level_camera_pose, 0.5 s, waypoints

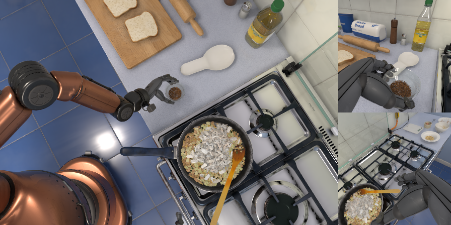R 55 805 -140, 23 66 71, 69 41 -60, 81, tips 13 -10 103, 18 89 104, 3 90 105, -11 90 102. L 13 1117 266, 78 61 -14, -17 -1 -99, 62, tips 12 -2 105, 17 -78 105, 3 -76 105, -10 -73 102. Camera 1212, 0 99 17, 100 0 0
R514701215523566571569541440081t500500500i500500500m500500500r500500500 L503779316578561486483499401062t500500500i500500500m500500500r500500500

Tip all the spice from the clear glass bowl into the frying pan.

L508763310578561486482499402047t501484500i500512500m500504500
